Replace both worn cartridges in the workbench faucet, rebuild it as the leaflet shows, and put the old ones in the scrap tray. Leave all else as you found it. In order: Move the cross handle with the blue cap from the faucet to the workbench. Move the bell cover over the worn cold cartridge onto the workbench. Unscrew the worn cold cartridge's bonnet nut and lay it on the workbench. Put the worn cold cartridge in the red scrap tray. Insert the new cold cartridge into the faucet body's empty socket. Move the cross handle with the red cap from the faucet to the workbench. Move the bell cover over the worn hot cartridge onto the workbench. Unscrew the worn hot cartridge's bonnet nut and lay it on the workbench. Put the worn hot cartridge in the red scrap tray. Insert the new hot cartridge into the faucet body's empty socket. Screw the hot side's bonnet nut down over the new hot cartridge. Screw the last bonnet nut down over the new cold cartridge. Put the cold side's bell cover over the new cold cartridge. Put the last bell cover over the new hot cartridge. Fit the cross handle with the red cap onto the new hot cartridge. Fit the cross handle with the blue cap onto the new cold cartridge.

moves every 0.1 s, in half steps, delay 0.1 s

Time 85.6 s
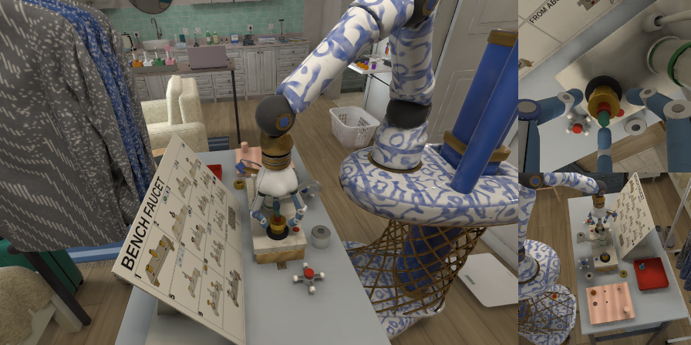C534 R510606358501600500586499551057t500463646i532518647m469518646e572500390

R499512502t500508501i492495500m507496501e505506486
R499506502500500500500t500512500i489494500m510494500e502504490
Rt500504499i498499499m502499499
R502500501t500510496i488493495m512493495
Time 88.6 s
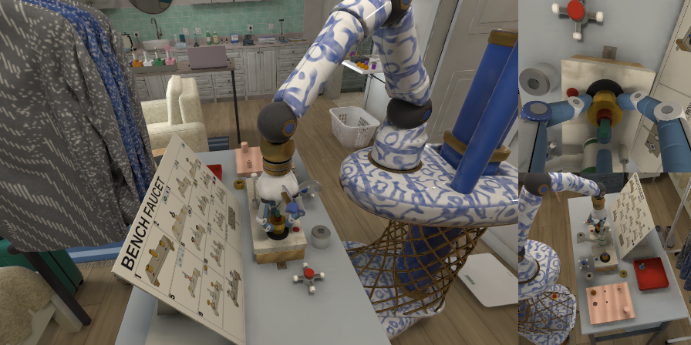C534 R510608358500600500401500516033t500476645i521512645m478512645e564500399

R499496502500392500500
R499496502500394500500
R499496502500392500500
R499496502500394500500
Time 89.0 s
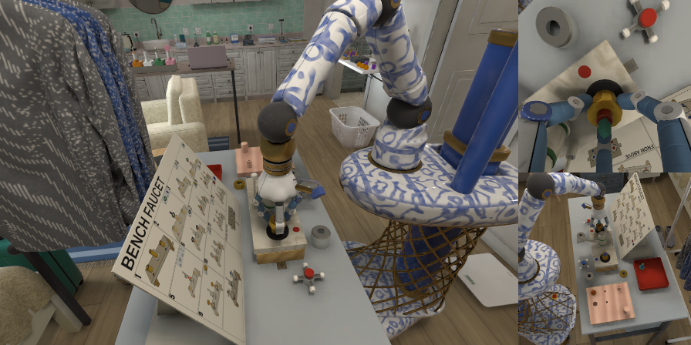C534 R510608358500600500421500439033t500476645i521512645m478512645e561500404

R497496500498394499500
R498496499498392499500
R498496499500392500500
R498496499500392500500
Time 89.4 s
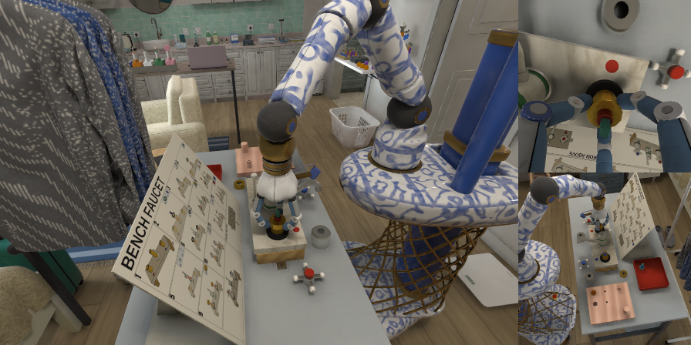C534 R510608358500600500480500402033t500476645i521512645m478512645e558502409

R498496499500394500500
R498496499500394500500
R498496499500392500500
R498496499498392499500
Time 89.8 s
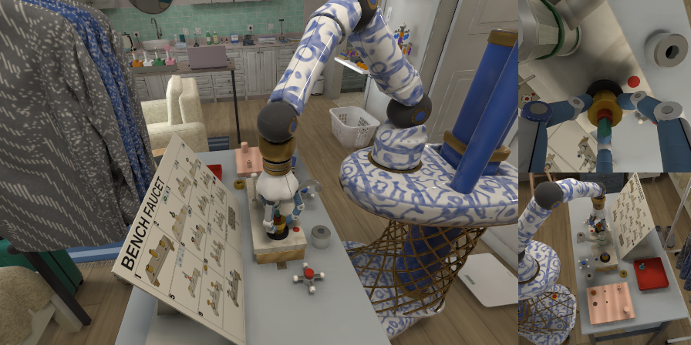C534 R510608358500600500566500425033t500476645i521512645m478512645e554503413

R500496500498392499500
R501496498500392500500
R501496498500394500500
R501496498498394499500
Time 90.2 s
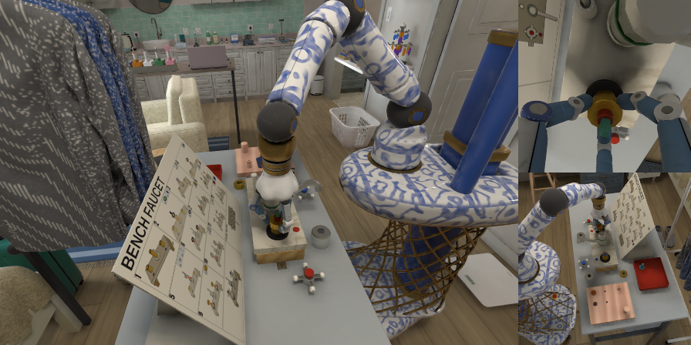C534 R510608358500600500600500497033t500476645i521512645m478512645e550506419

R501496498498394499500
R501494498500392500500
R501494498499400502500
R500496500499440502500
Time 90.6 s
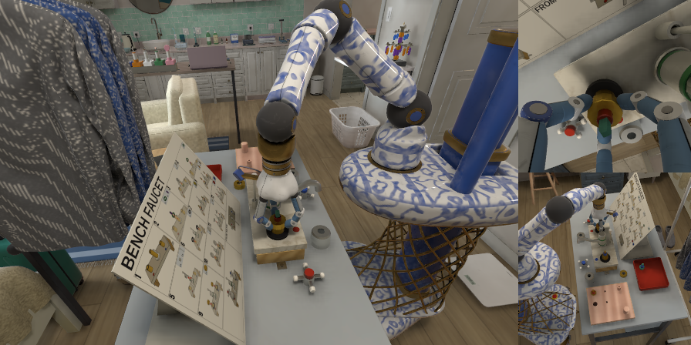C534 R510608358500600500571500570033t500476645i521512645m478512645e545511424

R500496500500478500500
hold
hold
R500494500500502500500t500520491i474485485m526486485
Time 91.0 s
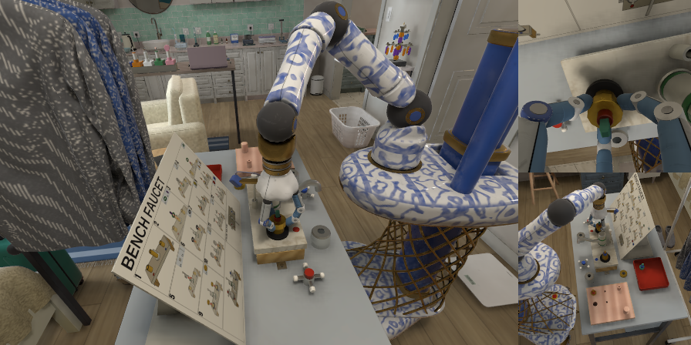C534 R510608358500600500557500582033t500476645i521512645m478512645e544512426

R500494500500504500500t500507497i490495496m510495496
R500496500500506500500t500499500i500501500m499500500
R500496500500508500500t500499500i501501500m499500500
R503496500500512500500t500498500m499500500
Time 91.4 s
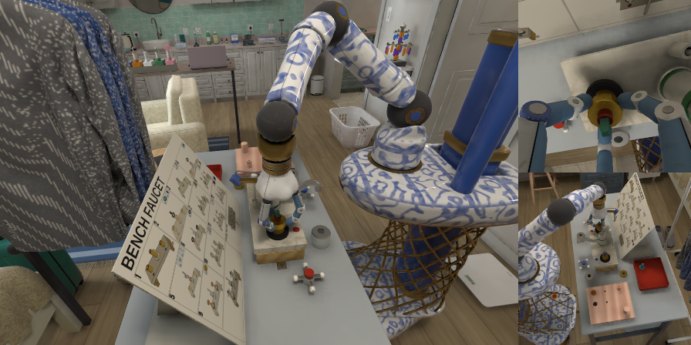C534 R510608358500600500559500580035t500475645i522513646m477514646e544512425

R503498500500524500500t500498500i501501500m499500500
R503500500500556500500t500496500i502502500m497501500e507492493
R500500500500590500500t500498500i502502499
R500500500500604500500
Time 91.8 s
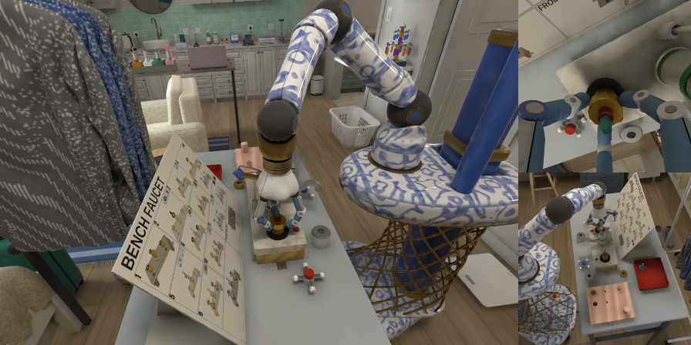C534 R510608358500600500582500557042t500471645i525515646m474514646e545511424

R500498500500604500500t500499500i502501500
R502500501500606500500t500498501m499501500
R499500502500606500500t500497501i502501501m499501500
R500498500500606500500
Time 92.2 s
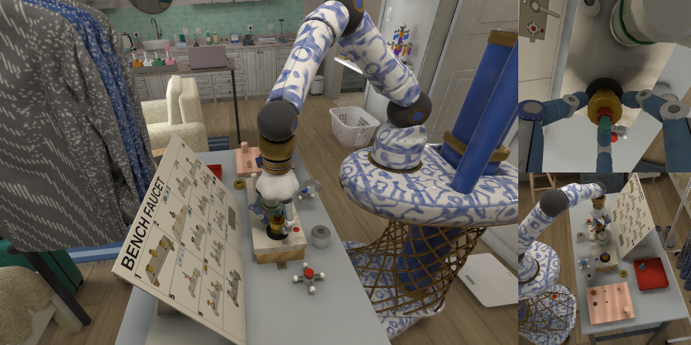C534 R510608358500600500598500481046t500470646i527516646m473515646e549507419

R500498500500606500500t500498500m499501500
R500500500500604500500i501500500
R500500500501606498500t500499500
R500498500501606498500
